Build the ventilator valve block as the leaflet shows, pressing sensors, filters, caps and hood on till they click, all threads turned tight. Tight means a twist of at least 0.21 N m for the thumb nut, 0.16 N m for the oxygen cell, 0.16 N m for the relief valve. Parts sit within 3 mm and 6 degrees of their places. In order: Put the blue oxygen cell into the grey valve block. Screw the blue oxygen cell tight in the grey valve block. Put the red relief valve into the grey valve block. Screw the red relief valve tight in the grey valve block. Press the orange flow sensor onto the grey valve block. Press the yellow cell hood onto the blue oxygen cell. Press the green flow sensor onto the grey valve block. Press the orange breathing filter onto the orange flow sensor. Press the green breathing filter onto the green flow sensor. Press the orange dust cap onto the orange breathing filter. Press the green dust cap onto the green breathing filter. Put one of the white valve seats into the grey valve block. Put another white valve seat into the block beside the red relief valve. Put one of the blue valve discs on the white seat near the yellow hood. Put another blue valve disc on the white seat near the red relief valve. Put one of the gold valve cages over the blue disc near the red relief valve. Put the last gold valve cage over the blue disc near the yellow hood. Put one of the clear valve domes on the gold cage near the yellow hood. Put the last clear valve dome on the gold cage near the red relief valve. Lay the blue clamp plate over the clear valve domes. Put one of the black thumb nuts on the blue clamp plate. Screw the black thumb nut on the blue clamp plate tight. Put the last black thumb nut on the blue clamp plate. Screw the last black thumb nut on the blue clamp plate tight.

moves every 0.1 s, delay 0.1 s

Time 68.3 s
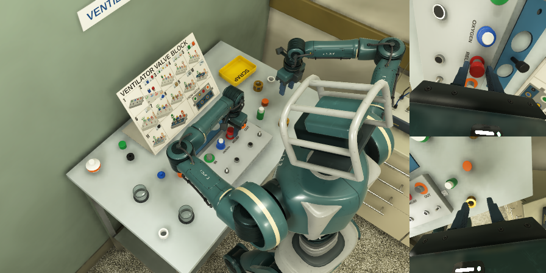C555 R581791509500600500575500566041e653723489 L525811474501600500406501533038e482758412

L500500500499446500500
L500501500499446500500
L500501500500445500500
L500500500500446500500
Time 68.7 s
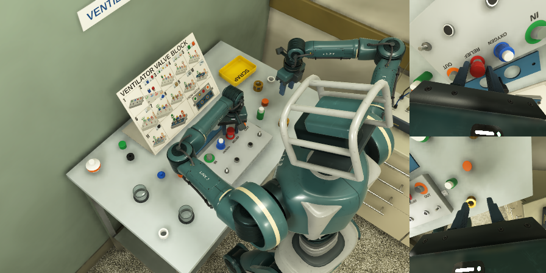C555 R581791509500600500575500566041e653723489 L525811474501600500410500457038e483760412

L500499500500446500500
L500500500499446500500
L500500500500445500500
L500500500500446500500
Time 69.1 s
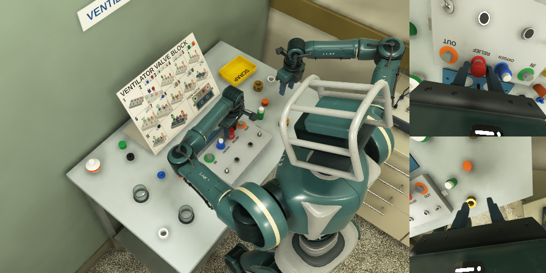C555 R581791509500600500575500566041e653723489 L525811474501600500457500410038e484763412

L500500500500446500500
L500500500499445500500
L500500500499446500500
L500500500500450500500
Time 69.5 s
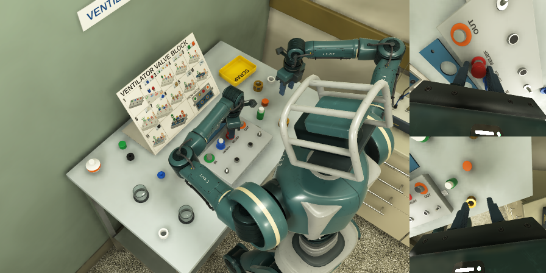C555 R581791509500600500575500566041e653723489 L525811474500600500533500406038e485765412

L500501500500467500500
hold
L500500500500498500500
L500500500500500500484
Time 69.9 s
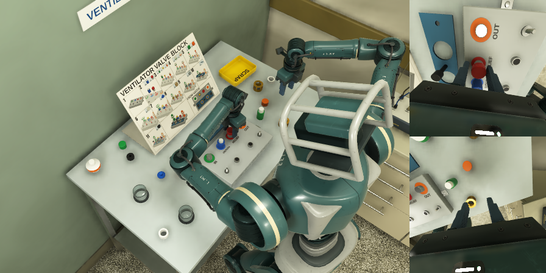C555 R581791509500600500575500566041e653723489 L525811474500600500566500425038e485767412

hold
L500500500
hold
hold
